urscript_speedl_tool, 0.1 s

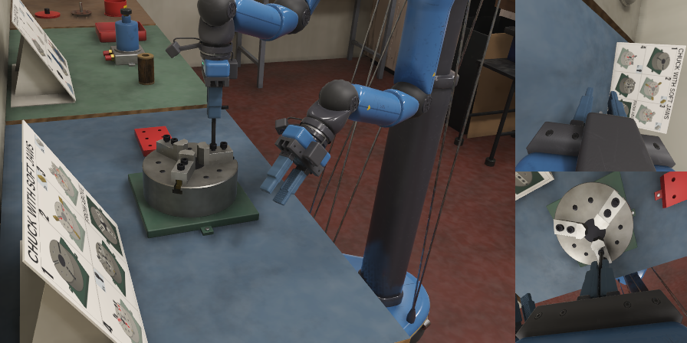R -67 464 1095, 0 100 0, -17 0 98, 7. L 65 519 858, -52 64 -56, -67 -72 -19, 30. Base. Camera 685, 3 49 87, 100 -6 0

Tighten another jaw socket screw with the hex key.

speedl(in_tool([-0.003, 0.004, 0.013, 0.00, 0.00, 0.00]), a=5) # right
rq_move(255) # right
speedl(in_tool([0.000, 0.000, 0.000, 0.00, 0.00, 0.00]), a=5) # left
rq_move(174) # left
set_base([0.000, 0.000, 0.00])
